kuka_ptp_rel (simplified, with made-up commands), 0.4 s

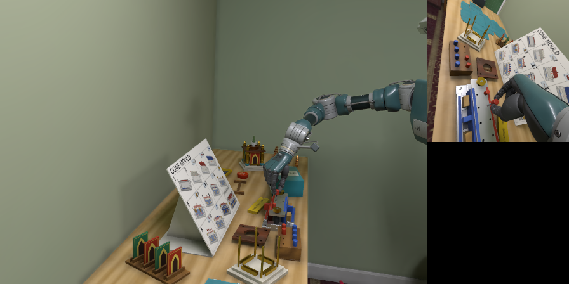R joints 74 37 -92 94 -123 46 -149, 592 -25 120, 0 0 -100, 81 59 0, 3, tips 15 33 124, 16 58 125, 7 45 65, -10 42 58, -22 41 53. Torso joints 760. Base. Camera 877 1297 617, -4 -97 -24, -100 3 3

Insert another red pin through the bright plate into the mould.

PTP_REL {A1 -0.15, A2 -0.24, A3 -0.07, A4 -0.65, A5 0.13, A6 -0.34, A7 -0.36}
GRIP(0.0)
